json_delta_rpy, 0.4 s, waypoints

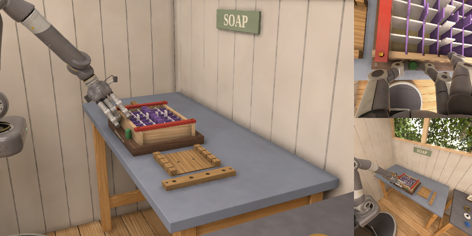R 539 77 75, 49 -9 -87, 14 -97 18, 17, tips 0 -23 175, 30 94 176, 0 18 177, -30 95 176. Base. Camera 380 -1495 575, 25 92 -31, 96 -27 -2

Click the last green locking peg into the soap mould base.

{"arm": {"position": {"x": 2.7, "y": -0.9, "z": -15.5}, "rotation": {"roll": -0.2, "pitch": 0.1, "yaw": -0.2}, "grip": 0.01, "thumb": {"thumb_x": 0.0, "thumb_y": 20.3, "thumb_z": -7.8}, "index": {"index_x": 0.0, "index_y": 0.0, "index_z": 0.5}, "middle": {"middle_x": 0.0, "middle_y": -32.4, "middle_z": -15.6}, "ring": {"ring_x": 0.0, "ring_y": -0.3, "ring_z": 0.1}}, "base": {"forward": -0.1, "left": 0.0, "turn_left": 0.0}}
